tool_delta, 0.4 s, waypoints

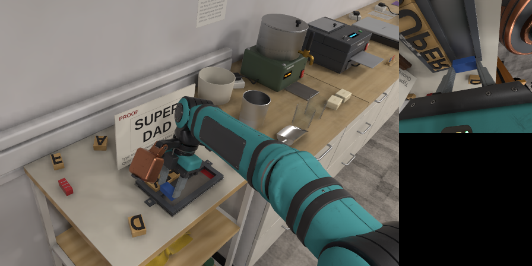R -6 696 648, -21 96 -20, 69 1 -72, 50. Camera 759, 7 61 79, 99 -11 0

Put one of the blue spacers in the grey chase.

R513503512498501496490
